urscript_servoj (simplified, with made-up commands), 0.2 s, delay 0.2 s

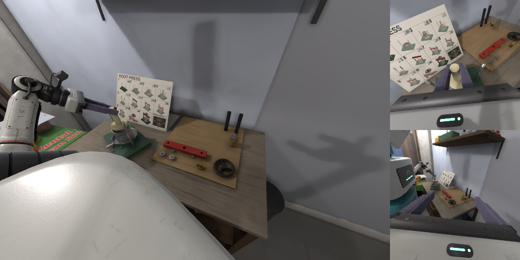R joints 20 51 30 104 -50 97 -35, 376 -294 410, 22 96 -19, 97 -23 -6, 128. L joints -38 49 86 79 -85 93 -58, 253 700 210, 76 -14 -63, -18 -98 0, 27. Torso joints 375. Base. Head 43 41. Camera 131 58 552, 55 51 -66, 68 -73 0
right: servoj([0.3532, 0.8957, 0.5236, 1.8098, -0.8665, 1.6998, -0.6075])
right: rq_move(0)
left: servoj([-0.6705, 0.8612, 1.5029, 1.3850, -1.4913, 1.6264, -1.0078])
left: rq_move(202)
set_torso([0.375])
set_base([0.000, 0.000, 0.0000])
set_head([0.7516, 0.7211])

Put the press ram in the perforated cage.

left: servoj([-0.6626, 0.8445, 1.4824, 1.3881, -1.4950, 1.6115, -1.0216])
left: rq_move(255)
set_base([0.000, 0.000, -0.0002])
set_head([0.7503, 0.7207])
